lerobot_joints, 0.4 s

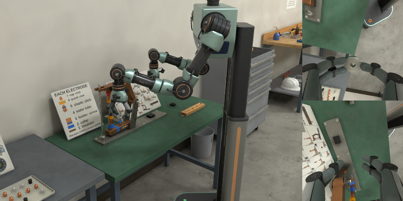R joints -9 9 120 9 -110 -121, 358 -271 254, 0 0 -100, -59 81 0, 42, tips 0 -30 145, 12 29 147, -12 29 146. L joints 23 2 87 2 -111 -31, 534 251 291, 0 0 -100, -86 51 0, 28, tips 0 25 130, 12 -21 131, -12 -20 131. Torso joints 935. Base. Camera 385 1702 940, 0 -93 -36, -100 1 -1
{"right_j1.pos": -9.3, "right_j2.pos": 9.2, "right_j3.pos": 120.2, "right_j4.pos": 9.4, "right_j5.pos": -110.4, "right_j6.pos": -121.1, "right_grip.pos": 34, "right_thumb_x.pos": 0.0, "right_thumb_y.pos": -30.2, "right_thumb_z.pos": 145.1, "right_index_x.pos": 11.5, "right_index_y.pos": 29.4, "right_index_z.pos": 146.5, "right_middle_x.pos": -11.5, "right_middle_y.pos": 29.2, "right_middle_z.pos": 146.5, "left_j1.pos": 23.4, "left_j2.pos": 2.3, "left_j3.pos": 87.5, "left_j4.pos": 2.2, "left_j5.pos": -110.8, "left_j6.pos": -30.6, "left_grip.pos": 22, "left_thumb_x.pos": 0.0, "left_thumb_y.pos": 24.6, "left_thumb_z.pos": 129.7, "left_index_x.pos": 11.5, "left_index_y.pos": -21.3, "left_index_z.pos": 130.6, "left_middle_x.pos": -11.5, "left_middle_y.pos": -20.1, "left_middle_z.pos": 130.5, "t1.pos": 935.0, "forward.pos": 0.0, "left.pos": 0.0, "turn_left.pos": 0.0}

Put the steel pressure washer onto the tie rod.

{"right_j1.pos": -9.0, "right_j2.pos": 8.3, "right_j3.pos": 120.2, "right_j4.pos": 8.4, "right_j5.pos": -110.9, "right_j6.pos": -121.6, "right_grip.pos": 34, "right_thumb_x.pos": 0.0, "right_thumb_y.pos": -29.3, "right_thumb_z.pos": 145.2, "right_index_x.pos": 11.5, "right_index_y.pos": 30.0, "right_index_z.pos": 146.6, "right_middle_x.pos": -11.5, "right_middle_y.pos": 29.0, "right_middle_z.pos": 146.4, "left_j1.pos": 23.4, "left_j2.pos": 2.9, "left_j3.pos": 87.2, "left_j4.pos": 3.0, "left_j5.pos": -110.6, "left_j6.pos": -30.5, "left_grip.pos": 11, "left_thumb_x.pos": 0.0, "left_thumb_y.pos": 9.4, "left_thumb_z.pos": 122.5, "left_index_x.pos": 11.5, "left_index_y.pos": -8.2, "left_index_z.pos": 124.4, "left_middle_x.pos": -11.5, "left_middle_y.pos": -7.1, "left_middle_z.pos": 123.6, "t1.pos": 935.1, "forward.pos": -0.7, "left.pos": -78.2, "turn_left.pos": -9.7}
